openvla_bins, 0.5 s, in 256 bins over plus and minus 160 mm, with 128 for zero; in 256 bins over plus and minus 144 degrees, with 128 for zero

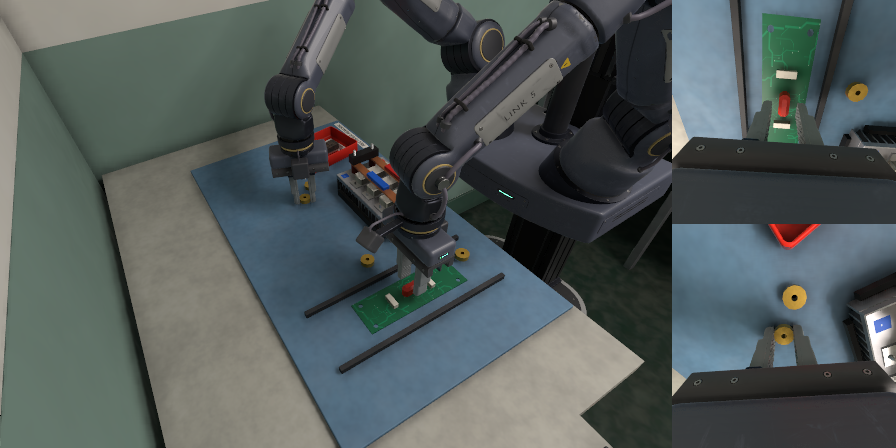R -67 -59 845, 6 73 68, 99 -13 6, 22. L 122 88 638, 6 73 68, -50 -57 66, 30. Base. Camera 551, -6 -73 -68

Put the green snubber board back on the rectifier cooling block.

128 128 128 128 128 128 0 129 137 137 128 128 128 69 128 128 128
